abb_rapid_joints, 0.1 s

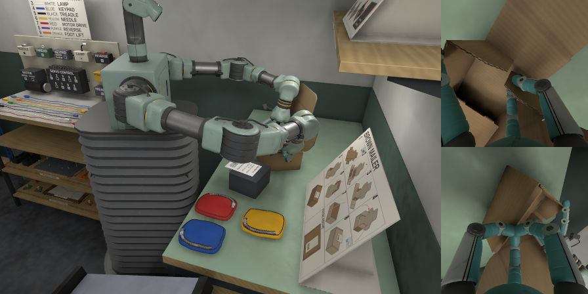R joints 86 35 -94 80 -77 70 99, 560 -74 89, -6 64 -76, -7 76 64, 0, tips 0 -6 132, 5 3 132, -5 4 133. L joints 86 20 -92 68 -120 111 87, 560 119 49, -18 -3 -98, 26 96 -7, 68, tips 0 4 145, 97 -55 128, -4 -9 146. Torso joints 309. Base. Camera 304 -1028 645, 1 87 -49, 100 -1 1
T_ROB_R: MoveAbsJ [85.7,34.8,-94.3,80.1,-76.9,69.6,99.3], vmax, fine, tool0;
T_ROB_R: g_MoveTo 0.0;
T_ROB_R: Set_thumb [0.0,-6.0,131.9];
T_ROB_R: Set_index [5.2,2.6,132.4];
T_ROB_R: Set_middle [-5.0,3.7,132.7];
T_ROB_L: MoveAbsJ [85.8,20.0,-92.0,68.2,-119.6,110.6,87.0], vmax, fine, tool0;
T_ROB_L: g_MoveTo 67.6;
T_ROB_L: Set_thumb [0.0,3.7,144.9];
T_ROB_L: Set_index [97.1,-54.9,127.9];
T_ROB_L: Set_middle [-4.2,-9.3,146.1];
Set_torso [309.4];
Set_base [0.0,0.0,0.0];

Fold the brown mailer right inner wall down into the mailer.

T_ROB_R: MoveAbsJ [89.4,32.0,-98.8,80.8,-82.2,70.7,104.8], vmax, fine, tool0;
T_ROB_R: g_MoveTo 21.2;
T_ROB_R: Set_thumb [0.0,11.7,116.2];
T_ROB_R: Set_index [-19.8,-11.4,104.9];
T_ROB_R: Set_middle [19.0,-11.0,105.5];
T_ROB_L: MoveAbsJ [85.3,19.7,-92.2,67.9,-120.0,110.0,87.1], vmax, fine, tool0;
T_ROB_L: g_MoveTo 52.4;
T_ROB_L: Set_thumb [0.0,-8.3,137.4];
T_ROB_L: Set_index [91.0,-51.2,133.3];
T_ROB_L: Set_middle [3.8,3.0,140.1];
Set_base [0.1,0.0,0.0];
